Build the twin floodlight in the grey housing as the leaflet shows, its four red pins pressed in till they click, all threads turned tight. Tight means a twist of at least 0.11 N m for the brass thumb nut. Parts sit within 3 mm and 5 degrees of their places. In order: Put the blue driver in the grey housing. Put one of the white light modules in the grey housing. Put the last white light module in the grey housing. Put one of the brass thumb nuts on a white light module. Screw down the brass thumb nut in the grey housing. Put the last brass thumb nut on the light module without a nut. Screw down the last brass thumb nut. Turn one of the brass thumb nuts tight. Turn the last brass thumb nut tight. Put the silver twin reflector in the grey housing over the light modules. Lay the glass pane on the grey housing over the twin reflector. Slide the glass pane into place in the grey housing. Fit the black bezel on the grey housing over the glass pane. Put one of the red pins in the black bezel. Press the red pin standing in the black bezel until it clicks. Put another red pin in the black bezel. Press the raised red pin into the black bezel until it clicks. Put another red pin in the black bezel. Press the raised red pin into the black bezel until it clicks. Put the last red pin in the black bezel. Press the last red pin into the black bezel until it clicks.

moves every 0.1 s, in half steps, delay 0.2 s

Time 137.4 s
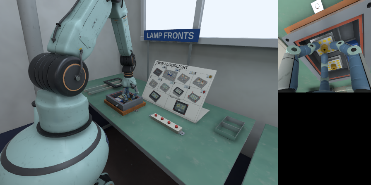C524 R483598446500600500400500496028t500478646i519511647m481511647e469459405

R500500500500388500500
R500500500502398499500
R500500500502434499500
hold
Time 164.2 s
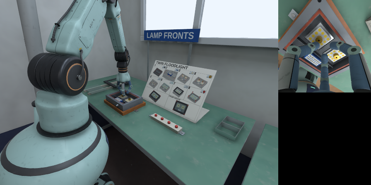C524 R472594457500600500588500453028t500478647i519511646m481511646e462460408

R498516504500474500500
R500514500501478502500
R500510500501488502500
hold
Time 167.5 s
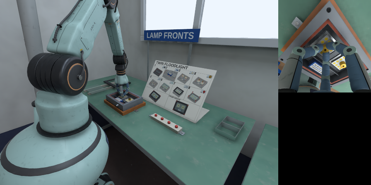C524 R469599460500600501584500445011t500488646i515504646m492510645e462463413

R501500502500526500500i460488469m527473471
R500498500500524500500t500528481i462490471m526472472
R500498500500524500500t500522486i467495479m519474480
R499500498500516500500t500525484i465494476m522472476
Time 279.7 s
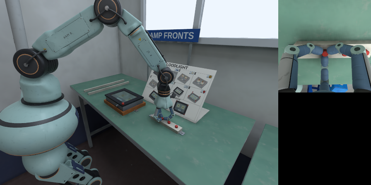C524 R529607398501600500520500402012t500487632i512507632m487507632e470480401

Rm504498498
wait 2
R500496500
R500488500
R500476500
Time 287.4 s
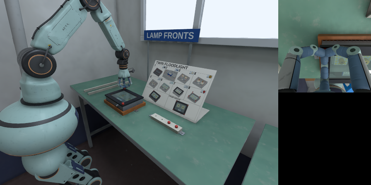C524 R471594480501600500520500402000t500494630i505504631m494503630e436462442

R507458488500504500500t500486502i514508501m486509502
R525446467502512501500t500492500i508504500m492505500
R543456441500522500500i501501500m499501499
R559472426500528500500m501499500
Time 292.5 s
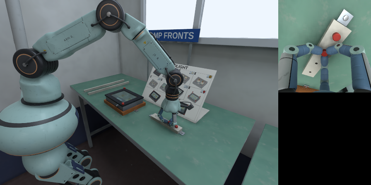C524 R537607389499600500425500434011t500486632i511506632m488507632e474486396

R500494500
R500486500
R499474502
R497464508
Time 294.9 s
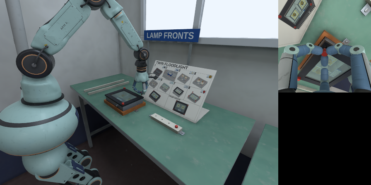C524 R502590445500600500432500426011t500486632i511506632m488507632e449462424

R499510496
R501508498
R500508500
R500510500
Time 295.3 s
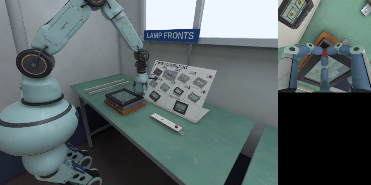C524 R502592444500600500433500426011t500486632i511506632m488507632e450462423

R500510500
R500510500
hold
hold
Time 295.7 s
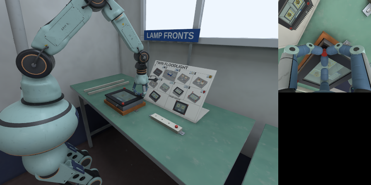C524 R502594444500600500433500426011t500486632i511506632m488507632e451463424

hold
R500504500t500509494i488494491m512493491
Rt500510493i486493490m513492490
R500504500t500503498i496498497m504497497
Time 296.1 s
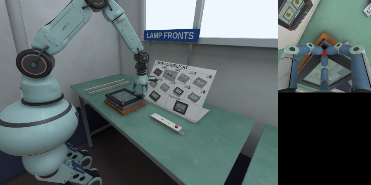C524 R502594444500600500433500426011t500487632i511506632m488507632e451464424

Rt500498501i502501501m499501501
Rt500496501i504502501m497502501
Rt500496500i504502500m497502500
hold
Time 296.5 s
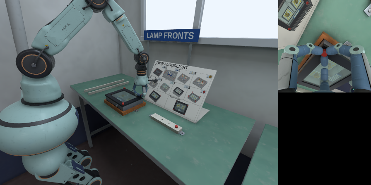C524 R502595444500600500433500426013t500486632i512507632m487507632e452464424

Ri502501500
Rt500499500
R500498500
R502490501
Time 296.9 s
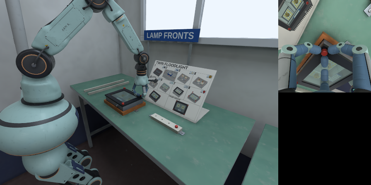C524 R502595444500600500433500426019t500482632i515509632m485509632e452464424

R502482501t500505501i496498501m504498501
R500484500
R500492500t500505500i496498500m504498500
Rt500505500i495497500m505497500
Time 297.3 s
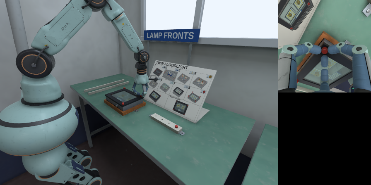C524 R502592444500600500433500426014t500486633i513507633m487508633e450463423

Rt500505500i495497500m505497500
R500504500t500504500i495497500
R500510500t500505500i495497500m505497500
R500518500t500502498i496498497m504498497
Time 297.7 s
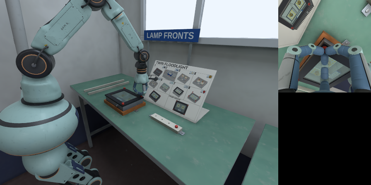C524 R502592444500600500433500426002t500491633i508504633m492505633e451463423

R500522500t500506496i492495494m508495494
R500532500t500508495i490494492m510494492
R500538500t500517487i479487479m521488480
R498536499t500524480i471482466m528484467
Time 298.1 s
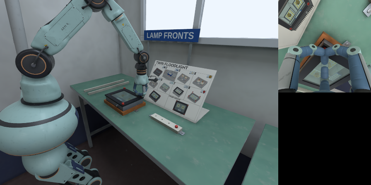C524 R502594444500600501433501426000t500493631i506505631m494504631e451463424

Rt500523480i471482466m529483467
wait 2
R500522500
R500508500t500522481i471483467
R501488496t500515487i479487477m522488478
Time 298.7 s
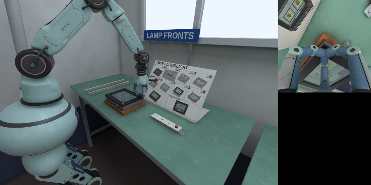C524 R502594444500600501433501426000t500495630i506504630m494503630e452464424

R508468490t500498497i497497494m504498494
R523464466500498500500t500486502i511506501m489507501
R539474440500494500500t500485503i513508502m488508502
R554490422500492500500t500489503
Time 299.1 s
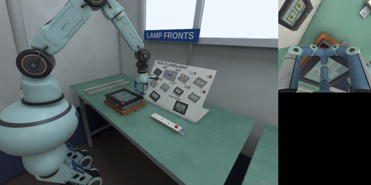C524 R504589441500600500433500425001t500490630i507504630m493503629e450461421

R561498414500492500500
R563504410498492499500i502501500
R561508409498492499500
R561514407498492499500
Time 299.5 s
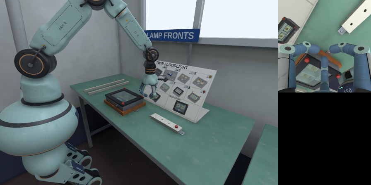C524 R517588423500600501438500421025t500479633i518511633m482510632e456464412

R561516409498490499500
R561520409500488500500
R559524413500488500500
R559528415499488497500
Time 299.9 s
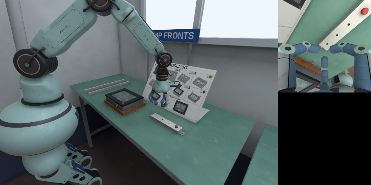C524 R530591403499600501444500417025t500479633i518510632m482510633e465472403

R555530418499488497500
R546532432498490499500
R536532447498492499500
R522526468499494497500
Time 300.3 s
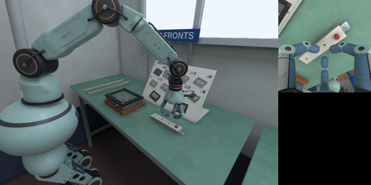C524 R541597386499600501452500413025t500479633i518510632m482510633e472483393

R511520483
R505512493500498500500
hold
hold
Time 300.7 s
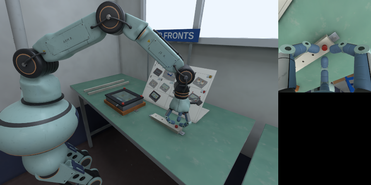C524 R545602381499600500454500411025t500479633i518510632m482510633e475489391

hold
R499508502499500497500
R497516503
R497520503
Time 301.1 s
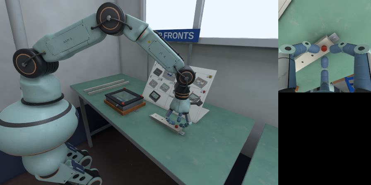C524 R545602381500600500455500411025t500479633i518510632m482510633e475489391

R497522501500502500500
R500518500
R500512500
hold
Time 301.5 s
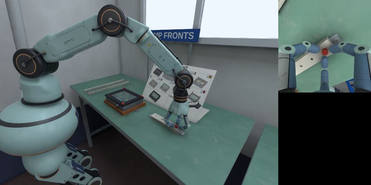C524 R544607381500600500454500411025t500479633i518510632m482510633e476491391

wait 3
Rt500505500i496498500m504498500
hold
Rt500505500i496498500m504498500
Rt500504500i496498500m504498500
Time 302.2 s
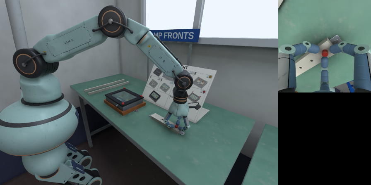C524 R544607381500600500454500411021t500482632i516509632m484509632e476491391

Rt500504500i496498500m504498500
Rt500504500i496497500m500500501
Rt500499500i499499500m501499500
Rt500501498i497498497m504498497
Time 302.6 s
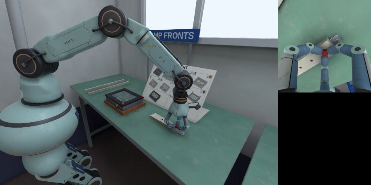C524 R544607381500600500454500411012t500487633i512507633m487507633e476491391

Rt500502498i496498497m505497497
hold
Rt500501499i498499499m502499499
hold
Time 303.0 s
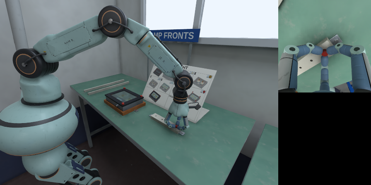C524 R544607381500600500454500411011t500487632i512507632m488507632e476491391

hold
R502494501
R500486500
R499474502
R494464504
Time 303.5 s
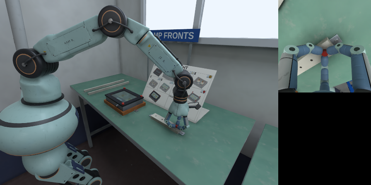C524 R544607381500600500454500411012t500486632i512507632m488507632e476491391

R472460519500502500500
R448458537500504500500
R428460551500504500500m502498499
R417462559i497499498m503498498
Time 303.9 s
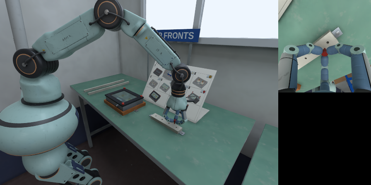C524 R539598385501600500453500412012t500486632i512507632m488507632e471480394

R413466564499502502500i498499499
R413470564499504502500i497499498
R410472565t500502499
R410474565502500501500i497498498m504498498
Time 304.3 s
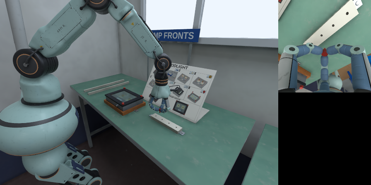C524 R520590399501600499450500413012t500486632i512507632m488507632e459465401

R410478565
R410480565501498503500
R408482565501496503500
R408484565501494503500
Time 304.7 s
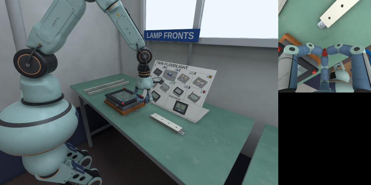C524 R501585413501600500451500413011t500486632i512506632m488507632e446454408

R410486567499492502500
R410490567499490502500
R410492567502490501500
R408494566502488501500
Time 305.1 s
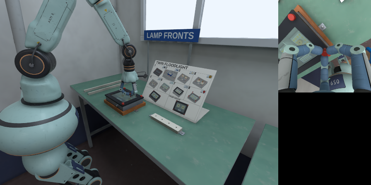C524 R481582428501600499456500410011t500486632i512506632m488507632e434447414

R408500566501484503500
R410504565501484503500
R412510566501482503500
R415516565501482503500
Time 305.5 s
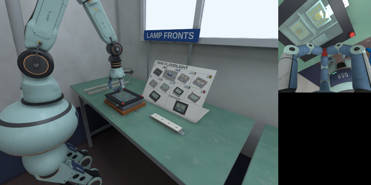C524 R461582442501600499466500406011t500486632i512506632m488507632e424444418

R428526552502484501500
R445532540502488501500
R467532526501492503500
R485526512
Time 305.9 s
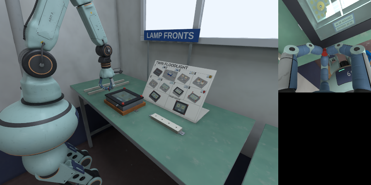C524 R445587453501600500477500403011t500486632i512506632m488507632e421445426

R497514503
R499504502
hold
R500500500
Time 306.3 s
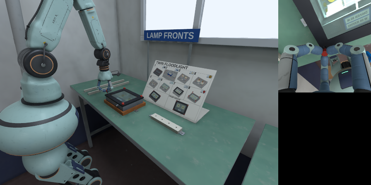C524 R443590455500600500478500402011t500486632i512506632m488507632e423447429

hold
hold
hold
R502500501
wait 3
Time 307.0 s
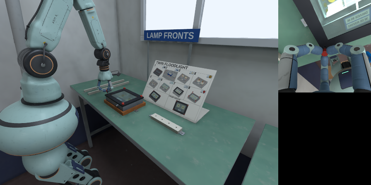C524 R444590455500600500478500402011t500486632i512506632m488507632e423447429

R497506497500498500500
R493510495
R495510496
R498508499
R500510500
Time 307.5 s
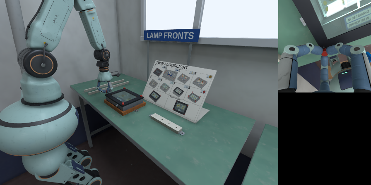C524 R443592455500600500479500402011t500486632i512506632m488507632e423448430

R500510500
R500510500
R500510500
hold
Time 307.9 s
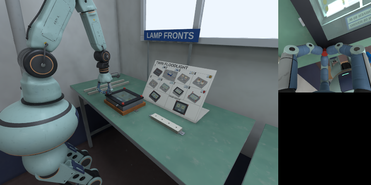C524 R443594455500600500479500402011t500486632i512506632m488507632e425449431

hold
hold
R500502500t500508495i488495492m511493491
R500504500t500510494i487494490m513492490
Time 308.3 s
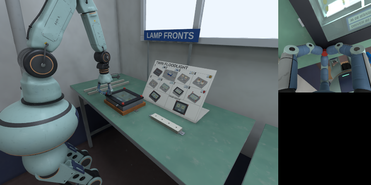C524 R443595455500600500479500402011t500486632i512506632m488507632e425450432

Rt500503498i496498497m504497497
Rt500498500i502501500m499501500
Rt500496500i504502500m497502500
Rt500496500m497502500
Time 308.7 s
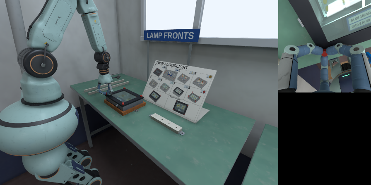C524 R443595455500600500479500402011t500487631i511506631m488506632e426450433

hold
Ri502501501
R500492500t500499501m499501501
R502482501t500505501i497498501m504498501
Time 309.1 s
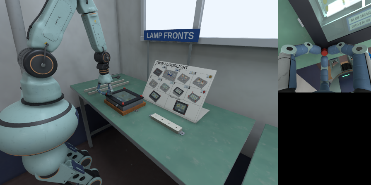C524 R443595455500600500479500402019t500482632i515508632m485508632e426450433

R502484501t500505501
R502492501t500505500i496498500m504498500
R500496500t500504500i495498500m505497500
R500500500t500504500i496498500
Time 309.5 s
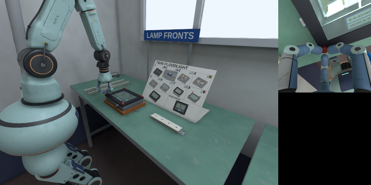C524 R443592455500600500479500402011t500487633i512507633m488507633e424448431

R500506500t500504500i496498500m505497500
R500512500t500505500i496497500m505497500
R500518500t500505500i496497500m504498500
R500524500t500502500i498499500m502499500
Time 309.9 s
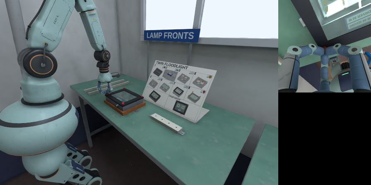C524 R443593455500600500479500402001t500492632i508505633m493504633e424449431

R500536500t500509493i487493489m513492489
R501542498t500518484i477486475m524486475
R501542498t500524479i470483465m529483465
Rt500522482i472484469m529483469
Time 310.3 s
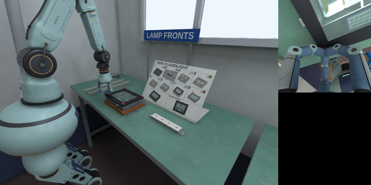C524 R443595455501600501479501402000t500494628i506504628m494504628e425450433

Rt500522483m529483470
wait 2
R501526498t500500504i499499504m501499504
R501510498t500489504i508505504m491504504
R503482499t500477504i519511504m481511504
R511450500t500466509i529517514m471516514
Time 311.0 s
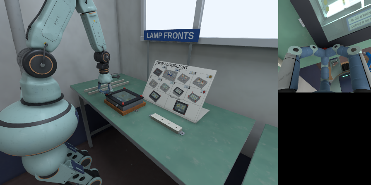C524 R443594455500600500479501402000t500494629i506504629m494504629e425450432

R528422499t500467513i527516514m473515514
R548414498498502499500t500479512i519511511m481511511
R566418501498504499500t500491507m490506505
R577426500
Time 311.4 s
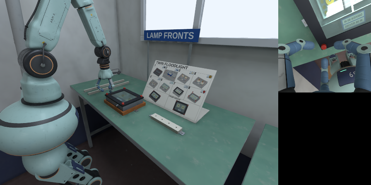C524 R447582455500600500479500402067t500457642i535521644m465520644e418443422

R585432501500502500500
R587438500
R589446501
R585454499498498499500
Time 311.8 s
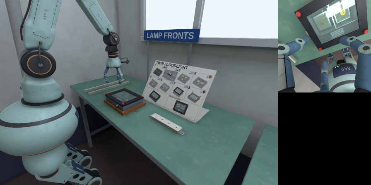C524 R462568455500600500477500403079t500452647i541524647m459524647e417441417

R577466500498496499500
R562478499
R543494499501498498500
R523508500
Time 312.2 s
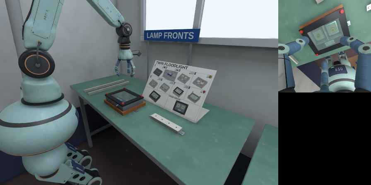C524 R480558454500600500478500402079t500452647i541524647m458524647e422442416

hold
R502504501
hold
hold
